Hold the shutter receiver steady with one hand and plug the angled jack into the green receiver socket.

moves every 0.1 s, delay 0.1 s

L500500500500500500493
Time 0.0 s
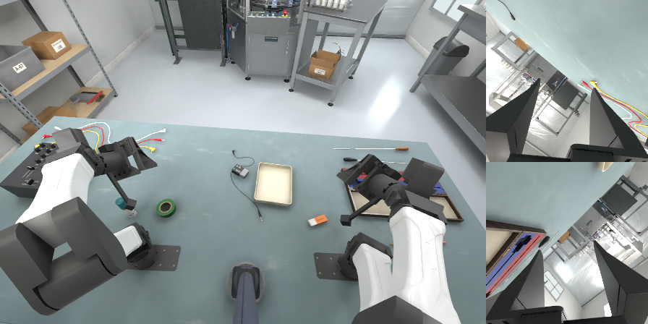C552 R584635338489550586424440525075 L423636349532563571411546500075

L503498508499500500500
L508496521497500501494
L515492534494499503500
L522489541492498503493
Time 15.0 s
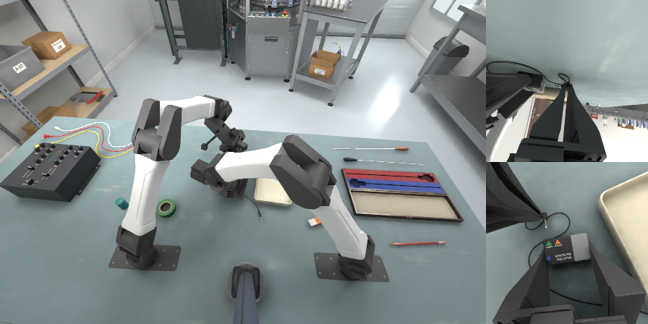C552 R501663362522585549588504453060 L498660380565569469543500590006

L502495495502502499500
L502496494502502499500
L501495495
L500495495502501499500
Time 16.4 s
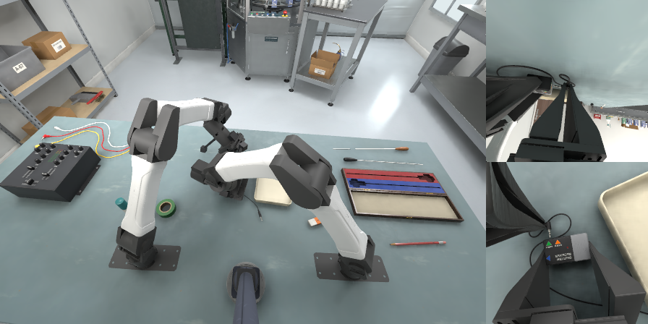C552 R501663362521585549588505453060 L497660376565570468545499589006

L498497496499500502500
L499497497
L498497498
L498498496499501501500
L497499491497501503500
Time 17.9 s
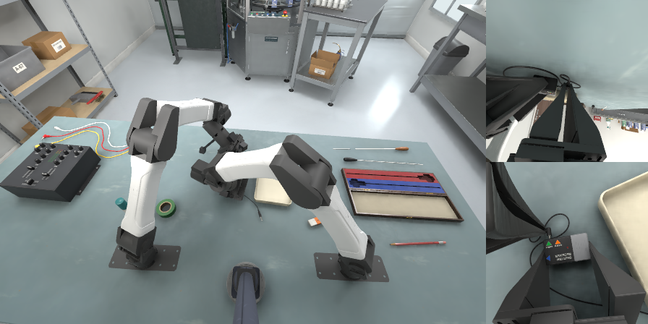C552 R501663362521585549588505453060 L496661373563570466545503589006

R513531489487502498500 L477498445476497513500
R515530491488503498500 L473498432470497515500
R517529495489504498500 L470496422464497518500
R520528498490505497500 L467494414459497520500
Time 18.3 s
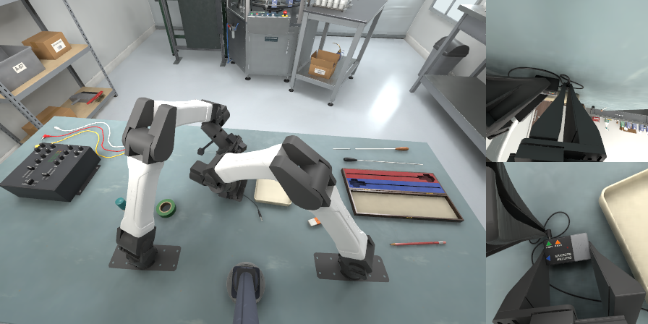C552 R500663361521585549588505454060 L494661371562570466543505590006

R522527500491505497500 L466491408455497522500
R500500500500500500500 L500500500500500500500
hold
hold
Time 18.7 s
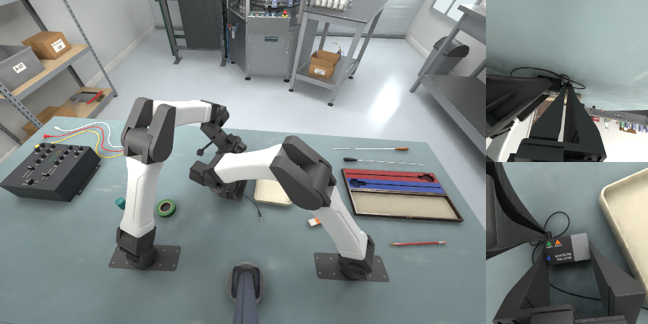C552 R500662362521584549588505454060 L495660372564570467544503590006

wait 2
L494501490495500504500
R500507498498500500500 L491500482492499505500
R502511497497500499500 L487499473488498507500
R504515495496500499500 L484498463483498509500
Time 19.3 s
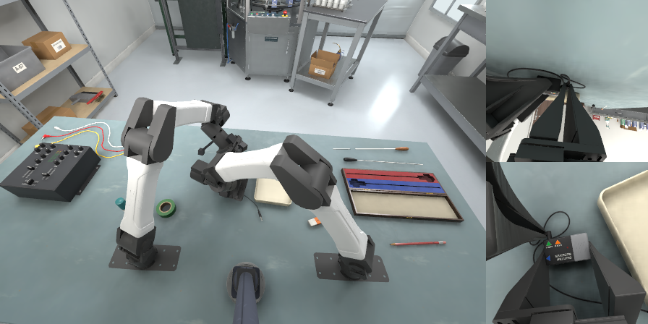C552 R501662362521585549588505453060 L495661372564570468544502590006

R507520495494501498500 L480498453477498512500
R510525493492502498500 L477497443472498514500
R513529492491502497500 L474496433467497516500
R515534492489503496500 L471493423462497519500
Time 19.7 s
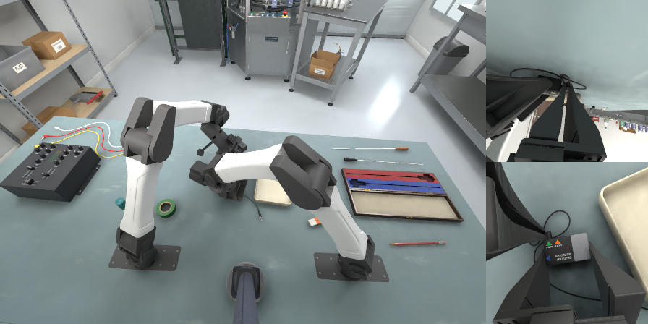C552 R500663361521585548588505454060 L494661370562570466543505590006

R518537492488503496500 L468491415458496521500
R518537492 L468490414458497521500
L470490418460497519500
R519538494488503496500 L475492430466497516500
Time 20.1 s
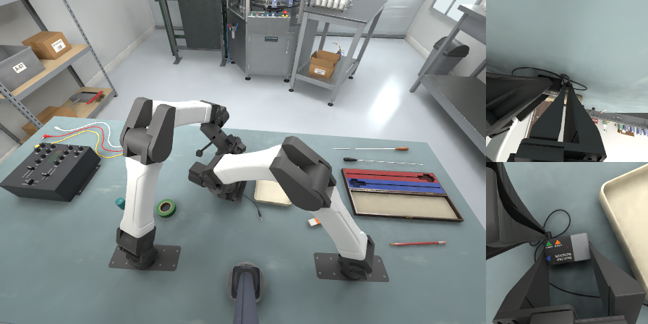C552 R499663360520585548589504454060 L493661369561571465542508590006

R518539492487503496500 L479495443472498513500
R517539490486503496500 L485497456479498509500
R516540488486502497500 L490499470486499506500
R514541486485502497500 L495499484493499503500
R513543484484501497500 L500498498500500500500
R512544482483501497500 L505495512506500497500
R511545480482500497500 L509493522511501495500
L511492524513501494500
L510492522512501495500
R512544481 L507495512507501497500
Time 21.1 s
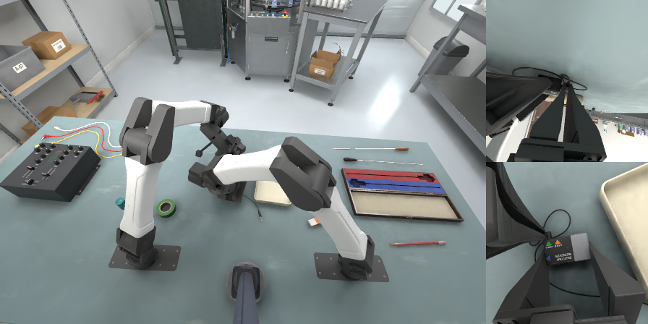C552 R499663359520586548589505455060 L494660371563571467542505591006

R512543483483501497500 L502497503502500499500
L501497502501500499500
L501497502
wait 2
L501497501501500499510
L501497501501500499507
hold
L501497499
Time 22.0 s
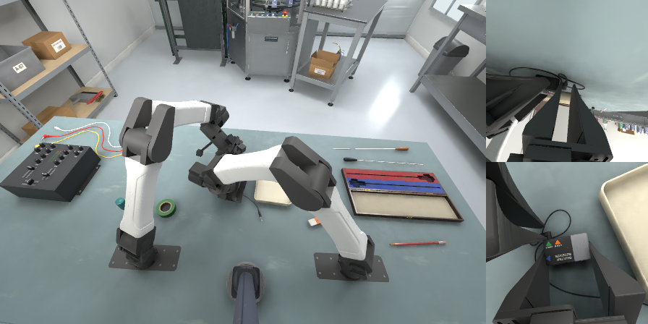C552 R499663359520586548589505454060 L494661371563571468542504591014

L498494498499500501500
L492488498498499503500
L489478501498498504500
L486468507498496503500
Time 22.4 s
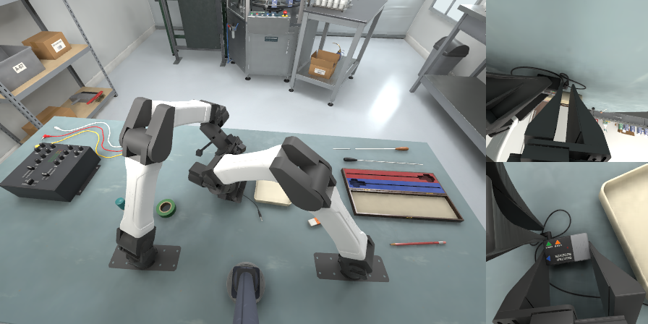C552 R499663359520586548589505454060 L493660371562571467542506591013

R511538486485501497500 L484461512499493502518
R510530491489501498500 L484460515500490501500
R508522495492501498500 L487463515502488501500
R507515499495501498500 L490466516503488500500
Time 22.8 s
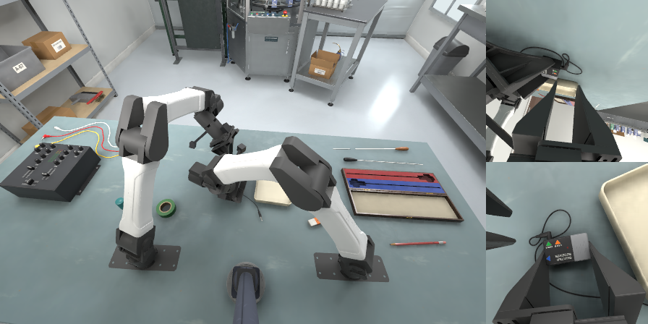C552 R499663360520585548589505454060 L488649374562572470534510593031

R504510500497500499500 L492470514503490500500
R501507499498500500500 L494475512503491500500
R500506498499500500513 L495481507502493500500
R500506498
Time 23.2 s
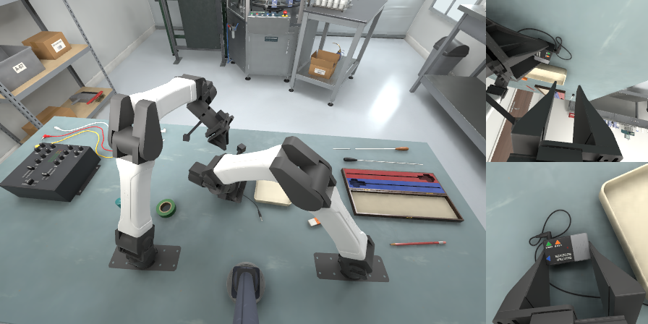C552 R499662360520585549589505454060 L486641379566573480521508597031

hold
hold
R499501498
R498493496499500501500
R498483495500500502500
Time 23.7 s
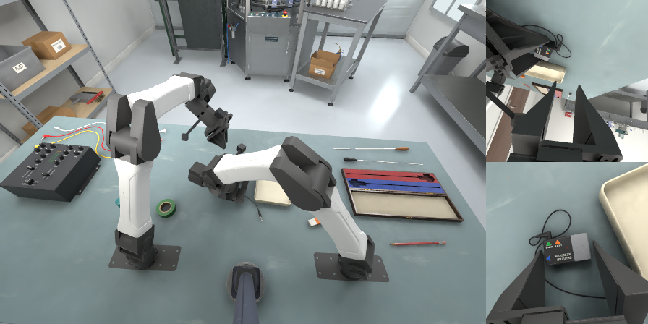C552 R499662359520585549589505455073 L485640379566573481519509598031

R497470492
R496459490
R496455489
R498459490
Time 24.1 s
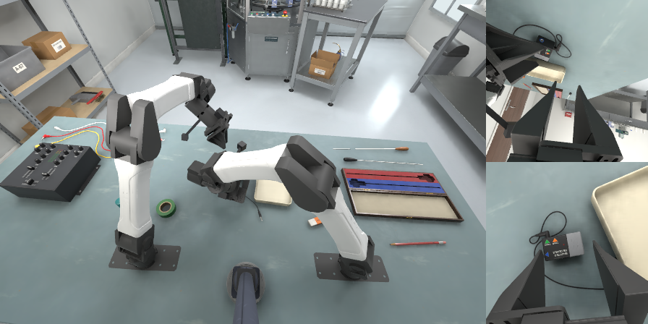C552 R500655357521585548589503455073 L485640379566573481519509598031

R500466490
R501473491
R501477491
R500482494
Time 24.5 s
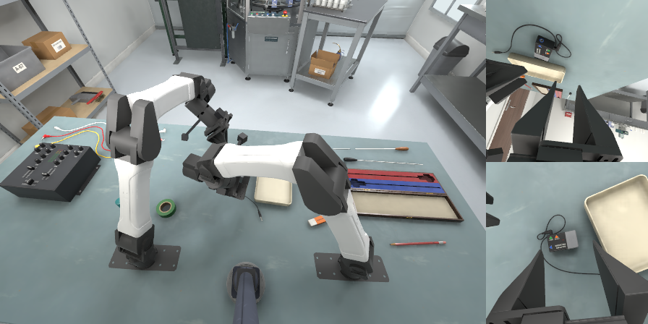C552 R500644354520585548589504455073 L485640379566573481519509598031

R498486496
hold
hold
hold
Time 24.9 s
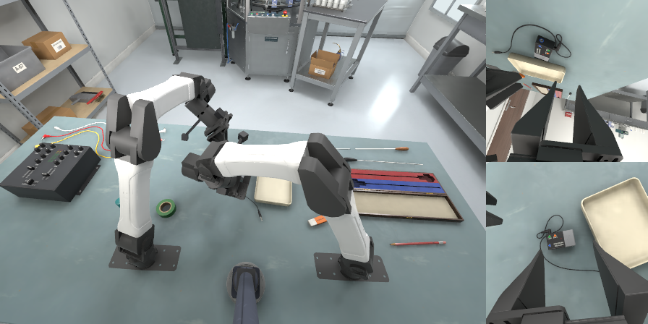C552 R501642352521585548589504455073 L485640379566573481519509598031

hold
hold
hold
hold
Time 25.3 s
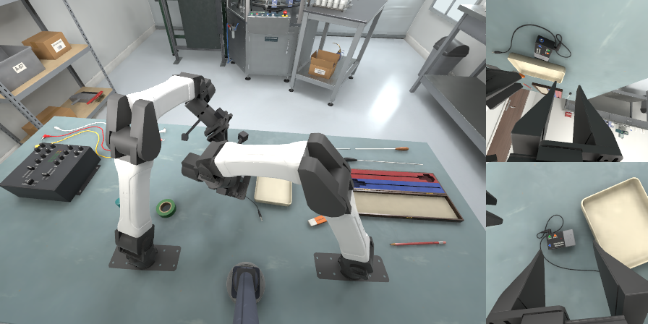C552 R501642352520585548589504455073 L485640379566573481519509598031

hold
hold
hold
hold
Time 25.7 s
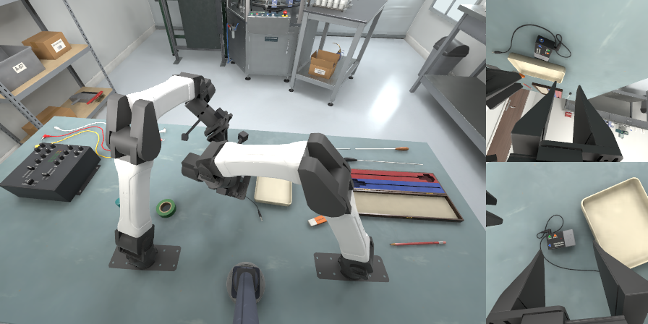C552 R501642352520585548589504455073 L485640379566573481519509598031

done
